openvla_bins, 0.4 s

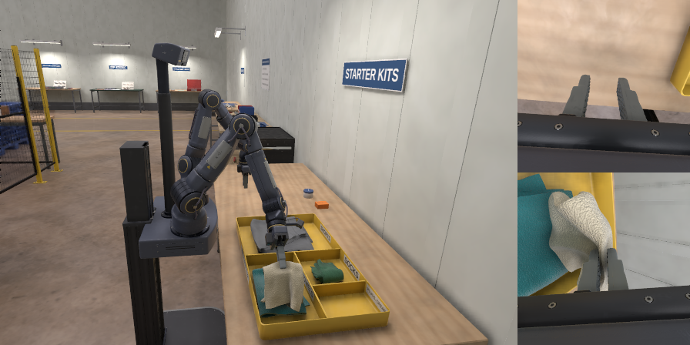R 79 312 1077, 10 84 -53, 12 -54 -84, 8. L -75 68 1778, -3 95 30, 17 30 -94, 32. Base. Camera 1594, 2 -95 -30

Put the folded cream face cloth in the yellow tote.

124 128 150 128 128 128 11 128 128 128 128 128 128 75 128 128 128
